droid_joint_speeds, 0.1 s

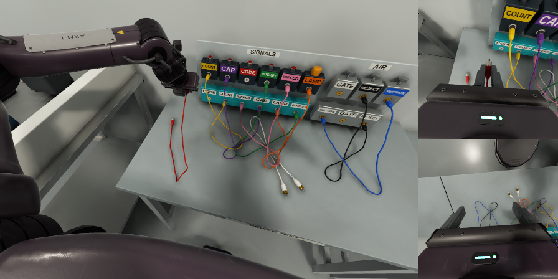R joints 11 146 6 111 -84 58 111, 344 -383 381, 0 0 -100, 0 100 0, 110. L joints 111 48 -110 100 -60 -20 -36, 639 230 189, 63 5 -77, 8 -100 0, 13. Torso joints 740. Base. Head 14 52. Camera 127 18 584, 60 15 -79, 24 -97 0

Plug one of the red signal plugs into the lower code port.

[0.01, -0.01, 0.00, 0.01, 0.00, -0.01, 0.01, 0.00, -0.31, -0.46, -0.03, -0.82, 0.42, 0.14, -0.43, 1.00, 0.003, 0.000, 0.000, 0.00, 0.00, 0.00]
